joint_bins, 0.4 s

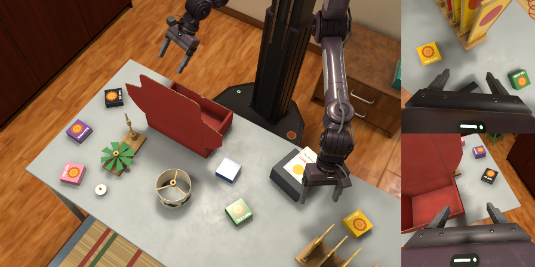R joints -35 -4 -20 112 25 -35 -13, 385 -120 159, 65 0 -76, 0 -100 0, 88. L joints -5 1 44 87 -10 -61 20, 385 540 118, 29 26 -92, 79 -61 8, 88. Torso joints 945. Base. Camera 897 622 1205, -33 -38 -87, -74 68 -2

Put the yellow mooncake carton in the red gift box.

128 128 128 128 128 128 128 204 142 149 144 95 151 111 144 204 128 128 128 128
